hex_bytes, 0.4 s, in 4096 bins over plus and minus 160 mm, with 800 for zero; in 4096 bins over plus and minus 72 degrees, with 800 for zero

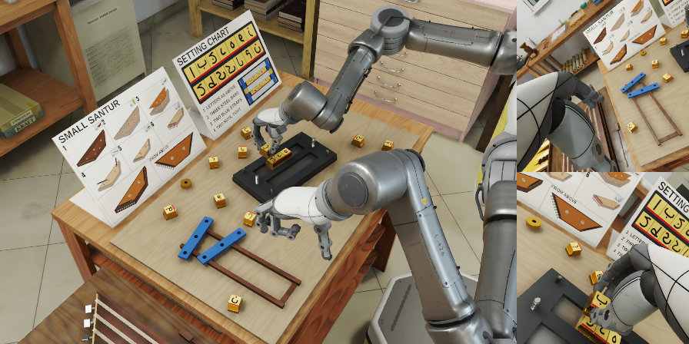R 20 916 1043, 0 100 0, -75 0 66, 20, tips 16 33 134, 26 69 135, 7 69 135, -11 47 60. L 66 690 546, 0 100 0, 86 0 -50, 104, tips 9 10 133, 26 -112 135, 6 -113 135, -11 -43 72. Base. Camera 1843, 0 70 72, 100 0 0

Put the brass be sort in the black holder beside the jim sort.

86E7B08ED80D80087CF2980080080080080080080080080080080080080A7FE7FC800800800000800800800800800800800800800800800800800800800
